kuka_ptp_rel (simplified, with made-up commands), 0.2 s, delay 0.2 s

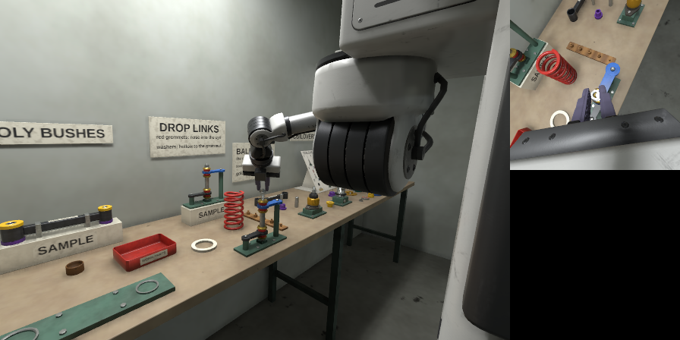R joints 93 106 -93 133 -118 81 102, 632 -268 945, 35 -50 -79, -83 -56 -1, 16. Torso joints 621. Base. Camera 137 324 1119, 66 -73 -15, -74 -67 2

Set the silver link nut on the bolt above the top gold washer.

PTP_REL {A1 -0.36, A2 -0.48, A3 -0.91, A4 -0.06, A5 -0.94, A6 -0.08, A7 0.43}
GRIP(0.2)
